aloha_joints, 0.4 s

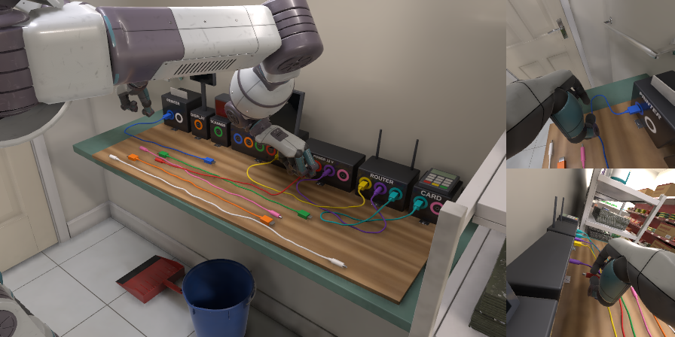R joints 97 19 -130 80 -110 98 -5, 714 -245 55, 21 -31 -93, -22 -94 26, 0, tips 20 52 133, 26 76 135, 9 56 78. L joints 102 47 -124 108 -124 93 -8, 630 354 110, 27 6 -96, 12 -99 -2, 13, tips 24 -35 133, 26 -82 135, 9 -54 93. Torso joints 557. Base. Camera -223 -839 730, 66 55 -51, 64 -77 0
[1.782, 0.824, -2.164, 1.889, -2.165, 1.620, -0.142, 0.11, 0.024, -0.035, 0.133, 0.026, -0.082, 0.135, 0.009, -0.054, 0.093, 1.701, 0.329, -2.273, 1.404, -1.923, 1.710, -0.086, 0.00, 0.020, 0.052, 0.133, 0.026, 0.076, 0.135, 0.009, 0.056, 0.078, 0.557, 0.000, 0.000, 0.000]

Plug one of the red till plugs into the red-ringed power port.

[1.782, 0.824, -2.164, 1.889, -2.165, 1.620, -0.143, 0.11, 0.024, -0.034, 0.133, 0.026, -0.082, 0.136, 0.009, -0.054, 0.093, 1.688, 0.301, -2.272, 1.318, -1.936, 1.681, -0.152, 0.00, 0.025, 0.070, 0.121, 0.030, 0.058, 0.125, 0.009, 0.055, 0.079, 0.557, 0.000, 0.000, 0.000]
